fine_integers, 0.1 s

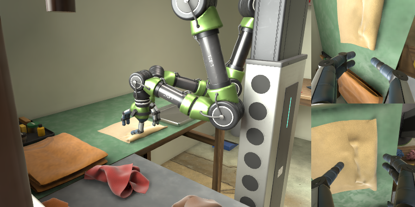R 423 111 59, -4 0 -100, -100 1 4, 92, tips 0 -55 145, 12 54 147, -12 54 147. L 367 273 86, 62 -1 -79, -79 0 -62, 36, tips 0 27 145, 12 -26 146, -12 -26 146. Base. Camera -468 974 534, 66 -69 -30, -72 -69 -1
42266,11102,5937,21915,-22099,-509,9151,0,-5481,14535,1151,5395,14671,-1152,5364,14676,36679,27275,8621,-18377,18411,-6456,3578,0,2681,14526,1152,-2599,14638,-1151,-2615,14641,0,0,0

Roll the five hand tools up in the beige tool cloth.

42177,11298,5671,21904,-22098,-504,9192,0,-5509,14532,1152,5432,14668,-1151,5366,14665,36655,27262,8537,-18380,18417,-6451,3616,0,2741,14541,1152,-2640,14641,-1152,-2624,14635,10,-4,-1
